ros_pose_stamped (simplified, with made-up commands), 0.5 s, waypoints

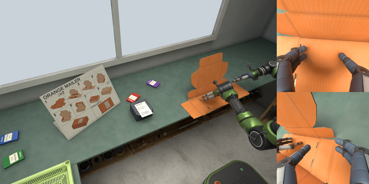R 579 -197 889, 53 52 -67, 35 -86 -38, 65, tips 0 -42 145, 12 40 146, -12 41 146. L 570 46 822, 51 5 -86, 1 -100 -5, 85, tips 0 51 146, 12 -50 147, -12 -51 147. Base. Camera 7 896 1685, 66 -31 -68, -43 -90 0
right_pose: {position: {x: 0.5790, y: -0.1969, z: 0.8889}, orientation: {x: -0.908, y: -0.103, z: -0.321, w: 0.248}}
right_gripper: {position: 0.0650}
right_thumb: {thumb_x: 0.0000, thumb_y: -0.0416, thumb_z: 0.1454}
right_index: {index_x: 0.0115, index_y: 0.0404, index_z: 0.1461}
right_middle: {middle_x: -0.0115, middle_y: 0.0406, middle_z: 0.1462}
left_pose: {position: {x: 0.5700, y: 0.0456, z: 0.8222}, orientation: {x: -0.964, y: 0.004, z: -0.264, w: 0.028}}
left_gripper: {position: 0.0846}
left_thumb: {thumb_x: 0.0000, thumb_y: 0.0512, thumb_z: 0.1457}
left_index: {index_x: 0.0115, index_y: -0.0505, index_z: 0.1467}
left_middle: {middle_x: -0.0115, middle_y: -0.0507, middle_z: 0.1466}
base: {forward: 0.0000, left: 0.0000, turn_left: 0.000}

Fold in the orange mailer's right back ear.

right_pose: {position: {x: 0.6471, y: -0.1861, z: 0.8579}, orientation: {x: -0.873, y: -0.173, z: -0.326, w: 0.318}}
right_gripper: {position: 0.0663}
right_thumb: {thumb_x: 0.0000, thumb_y: -0.0417, thumb_z: 0.1449}
right_index: {index_x: 0.0115, index_y: 0.0409, index_z: 0.1461}
right_middle: {middle_x: -0.0115, middle_y: 0.0412, middle_z: 0.1462}
left_pose: {position: {x: 0.5681, y: 0.0467, z: 0.8062}, orientation: {x: -0.966, y: 0.010, z: -0.256, w: 0.031}}
left_gripper: {position: 0.0956}
left_thumb: {thumb_x: 0.0000, thumb_y: 0.0601, thumb_z: 0.1447}
left_index: {index_x: 0.0115, index_y: -0.0507, index_z: 0.1466}
left_middle: {middle_x: -0.0115, middle_y: -0.0533, middle_z: 0.1467}
